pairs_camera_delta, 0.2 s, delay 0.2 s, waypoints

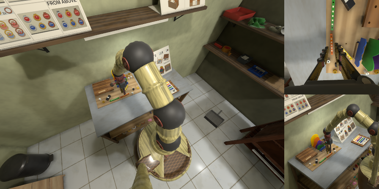R -183 -25 948, 0 53 85, -51 -73 46, 21. Base. Camera 868, 0 -53 -85

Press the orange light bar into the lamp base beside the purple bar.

position x=-1 y=+3 z=+4 rotation rx=+0.0 ry=-0.3 rz=+0.2 | base forward=+1 left=+0 turn_left=+0.0
